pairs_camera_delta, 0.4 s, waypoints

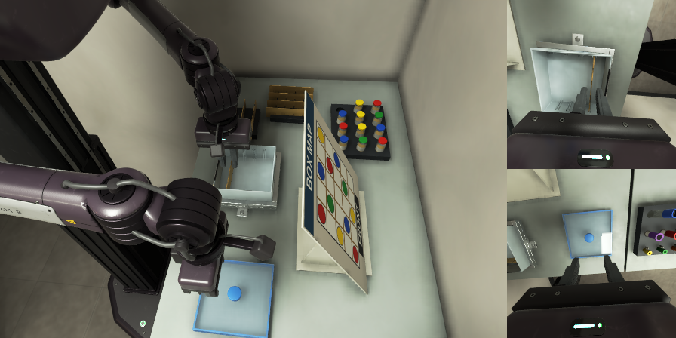R -65 174 579, 5 59 81, -11 81 -58, 46. L -56 -17 806, 5 59 80, -99 -6 11, 16. Base. Camera 708, -5 -59 -80

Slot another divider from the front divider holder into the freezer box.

L: position x=-2 y=-73 z=+23 | base forward=+0 left=+0 turn_left=+0.0
